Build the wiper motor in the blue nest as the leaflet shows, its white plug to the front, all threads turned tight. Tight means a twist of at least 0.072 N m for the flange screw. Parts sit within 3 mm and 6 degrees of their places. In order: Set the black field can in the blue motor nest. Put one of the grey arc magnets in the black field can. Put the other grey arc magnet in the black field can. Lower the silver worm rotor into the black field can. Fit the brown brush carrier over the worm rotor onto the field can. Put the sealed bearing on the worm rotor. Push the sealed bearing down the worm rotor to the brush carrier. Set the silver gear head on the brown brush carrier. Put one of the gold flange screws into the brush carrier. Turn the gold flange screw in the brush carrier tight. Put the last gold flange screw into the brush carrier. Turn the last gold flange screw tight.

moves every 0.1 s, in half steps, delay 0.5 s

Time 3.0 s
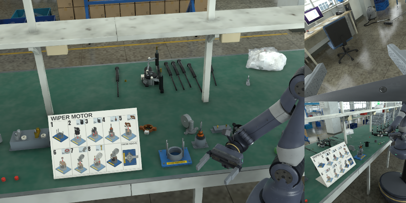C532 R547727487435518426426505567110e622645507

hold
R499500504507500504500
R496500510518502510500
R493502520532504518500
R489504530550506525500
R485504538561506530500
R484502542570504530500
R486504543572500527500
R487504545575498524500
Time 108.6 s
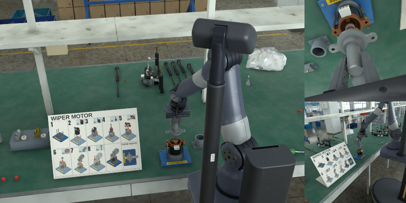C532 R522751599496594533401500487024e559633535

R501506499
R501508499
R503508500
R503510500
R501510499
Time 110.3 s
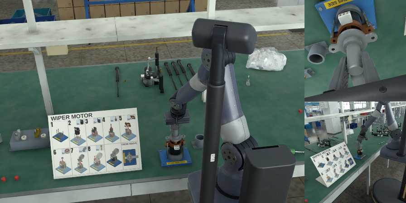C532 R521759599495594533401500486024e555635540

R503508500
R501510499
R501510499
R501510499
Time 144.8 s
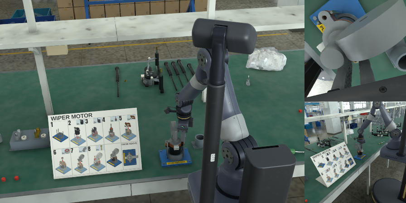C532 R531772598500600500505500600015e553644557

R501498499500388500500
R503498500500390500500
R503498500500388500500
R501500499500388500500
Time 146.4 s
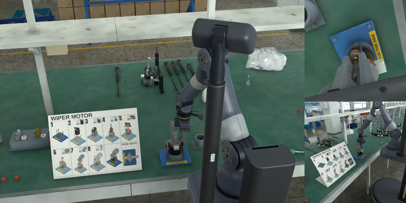C532 R531772598500600500517500401015e553644558

R501498499501604501500
R501498499501612501500
R501498499500612500500
R500498500500612500500
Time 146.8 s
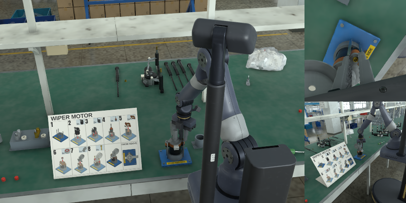C532 R531772598500600499582499442009e553644558

R501498499499612501500
R501498499499614501500
R501498499500612500500
R501498499500610500500
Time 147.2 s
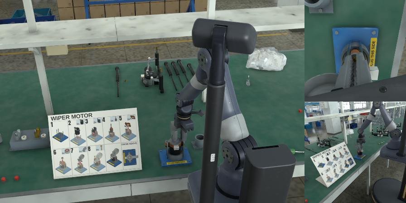C532 R531772598500600500532500405007e553644557

R501498499501610501500
R501498499501612501500
R501498499499614501500
R501498499499612501500
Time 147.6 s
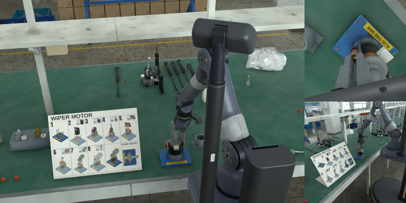C532 R531772598500600500450500413007e553644557

R501498499501612501500
R500498500501610501500
R500498500500614503500
R500498500500612503500
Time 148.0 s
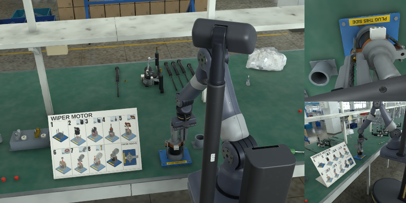C532 R531772598500600500402500478007e553644557

R501498499500612500500
R501498499500612500500
R501498499500612500500
R501498499500610503500
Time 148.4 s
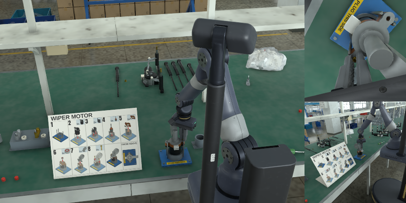C532 R531772598500600500418500558007e553644557

R501498499501612501500
R501498499500606500500
R501498499500566500500
hold
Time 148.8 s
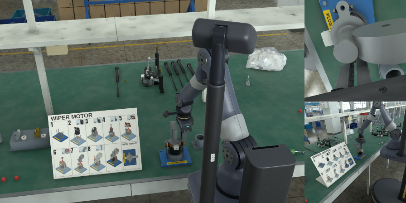C532 R531772598500600500489500599007e553644557

hold
R500498500500500500500
hold
R501498499500492500510
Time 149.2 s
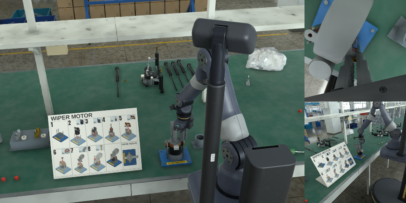C532 R531772598501600500565499576007e553644557

R501498499500454500507
R501498499500412500500
R501500499500392500500
R501500499500390500500
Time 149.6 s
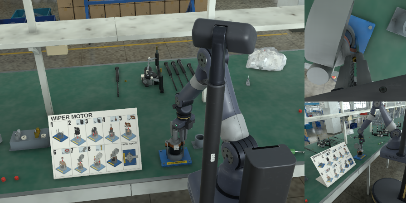C532 R531772598501600500572499569007e553644557

R503498500500390500500
R503498500500388500500
R501500499500388500500
R501500499500388500500
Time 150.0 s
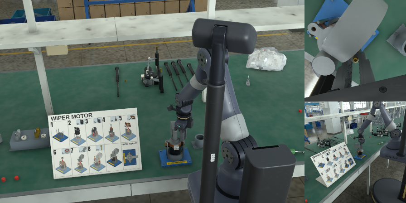C532 R531772598501600500535500594014e553644557

R501498499500386500500
R501498499500388500500
R501500499500388500500
R501500499500390500500
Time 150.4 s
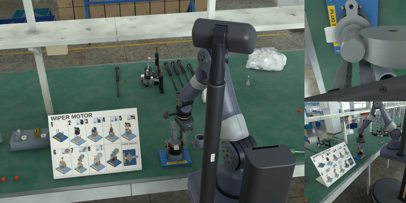C532 R531772598500600500455500589014e553643557

R501498499501390499500
R501498499501388499500
R501498499500388500500
R503500500499388499500
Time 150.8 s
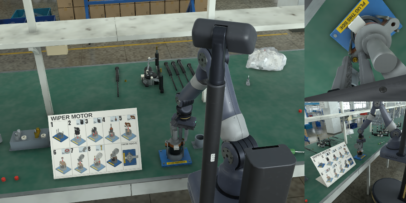C532 R531772598500600500403500525014e553643557

R503500500500388500500
R501498499500388500500
R501498499501390499500
R500500500501388499500
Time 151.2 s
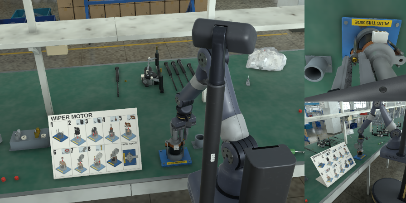C532 R531772598500600500416500445014e553643557

R501500499500388500500
R503498500500388500500
R503498500500388500500
R501498499500404500485
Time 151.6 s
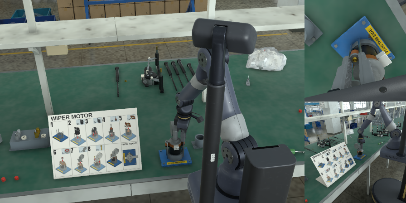C532 R531772598500600500484500401014e553644557

R501500499500480500500
R501500499500564500500
R501500499500604500500
R501500499500612500500
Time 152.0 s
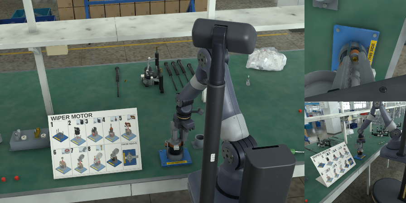C532 R531772598500600500563500422014e553644557

R501498499500612500500
R501498499500612500500
R501498499501614501500
R501498499501612501500
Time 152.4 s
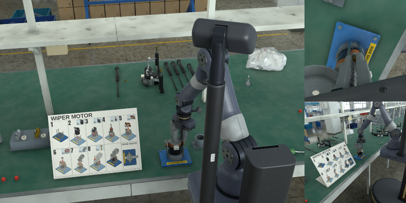C532 R531772598500600500560500420007e553644558

R501498499499612501500
R501498499499612501500
R501498499500612500500
R501498499501612501500
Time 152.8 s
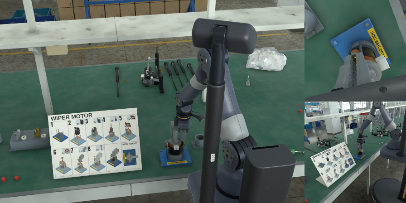C532 R531772598500600500480500402007e553644557

R501498499501614501500
R501498499499612501500
R501498499499612501500
R500498500500610500500
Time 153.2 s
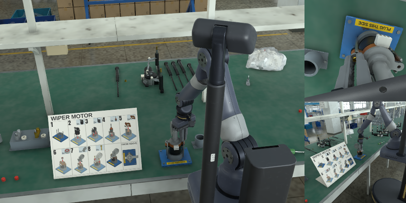C532 R531772598500600500414500448007e553644557

R500498500501612501500
R501498499501612501500
R501498499501612501500
R501498499500612500500
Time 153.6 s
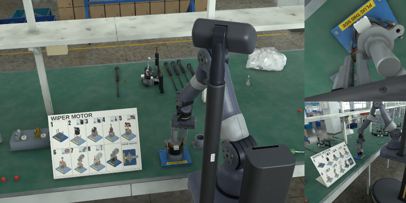C532 R531772598500600500405500530007e553644557

R500498500499612501500
R500498500500612503500
R501498499501612501500
R501498499500604500500
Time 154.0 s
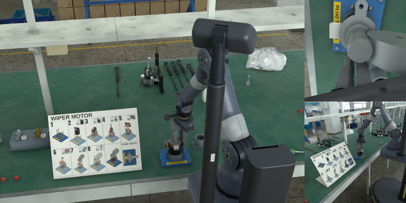C532 R531772598500600500458500591007e553644557

R501498499500566500500
R501498499500524500500
hold
hold
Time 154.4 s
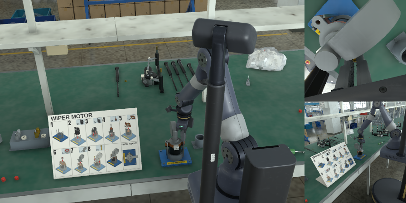C532 R531772598500600500539500592007e553644557

R501498499500456500510
R501498499500410500507
R501498499500392500500
R501500499500392500500
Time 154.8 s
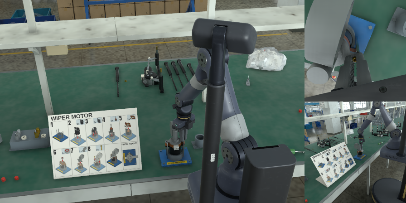C532 R531772598500600500572500569007e553644557

R503500500500394500500
R503500500500392500500
R501498499500394500500
R501498499500390500500
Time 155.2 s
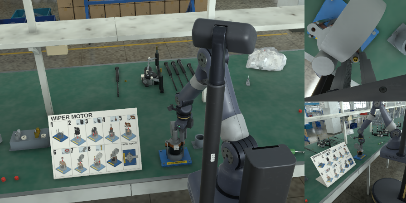C532 R531772598500600500536500593014e553644557

R501498499500392500500
R501500499500392500500
R501500499500392500500
R501500499500394500500
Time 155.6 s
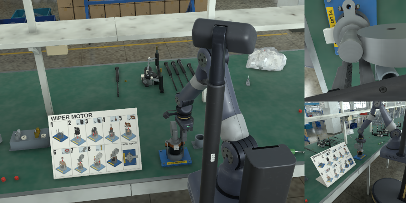C532 R531772598500600500459500591014e553644557

R503498500500392500500
R503498500500392500500
R500498500501392499500
R500500500501390499500
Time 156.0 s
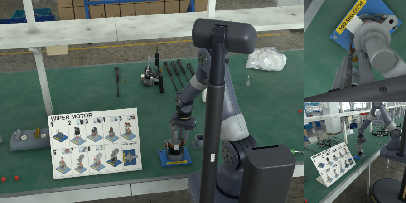C532 R531772598500600500405500533014e553643557

R501500499500390500500
R501498499500392500500
R501498499500392500500
R501498499500392500500
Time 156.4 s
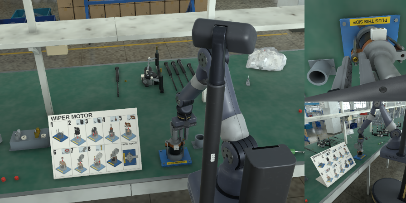C532 R531772598500600500411500455014e553644557

R503500500500394500500
R503500500500392500500
R501498499501392499500
R501498499501392499500
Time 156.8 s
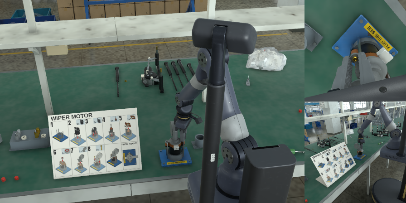C532 R531772598500600500472500404014e553644557

R501498499500390500500
R501500499500392500500
R501500499500392500500
R501498499500400500500
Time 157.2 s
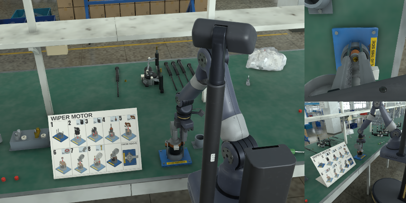C532 R531772598500600499549499413014e553644558

R503498500500438500500
R503498500500478500500
hold
R501500499
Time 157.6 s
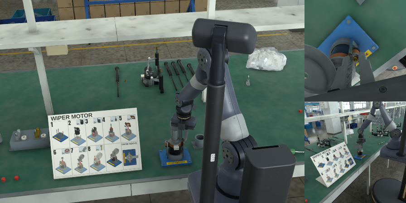C532 R531772598500600500597500476014e553644557

R501500499500508500485
R501500499500544500500
R501498499501586501500
R501498499501606501500
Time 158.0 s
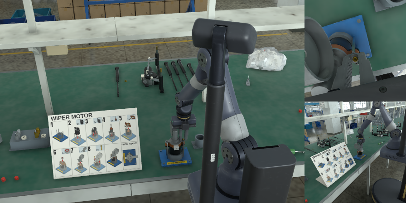C532 R531772598501600500599500515014e553644557

R501498499500608500500
R501498499499608501500
R501498499499604501500
R501498499500578500500
